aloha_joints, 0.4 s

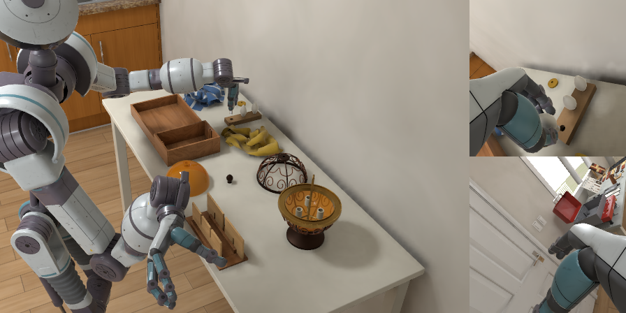R joints 30 -1 22 133 -63 -81 101, 490 -587 479, 69 -68 -25, -70 -72 0, 119, tips 21 -14 152, 30 130 154, 6 130 155. L joints 16 53 2 89 16 -91 77, 560 748 113, 1 0 -100, -13 -99 0, 23, tips 21 -35 153, 33 -78 155, 9 -80 154. Torso joints 562. Base. Camera 558 -1369 1379, 1 80 -59, 100 1 2
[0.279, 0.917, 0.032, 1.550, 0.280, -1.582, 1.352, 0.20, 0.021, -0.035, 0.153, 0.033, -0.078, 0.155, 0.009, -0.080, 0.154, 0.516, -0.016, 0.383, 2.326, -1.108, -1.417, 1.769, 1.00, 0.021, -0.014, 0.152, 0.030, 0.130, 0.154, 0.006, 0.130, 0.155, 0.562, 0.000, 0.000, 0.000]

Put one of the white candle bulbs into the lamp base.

[0.185, 0.952, 0.067, 1.813, 0.342, -1.668, 1.323, 0.07, 0.022, -0.046, 0.150, 0.032, -0.074, 0.153, 0.009, -0.075, 0.153, 0.520, -0.015, 0.383, 2.329, -1.106, -1.419, 1.766, 1.00, 0.021, -0.014, 0.152, 0.030, 0.130, 0.154, 0.006, 0.130, 0.155, 0.562, 0.000, 0.000, 0.000]
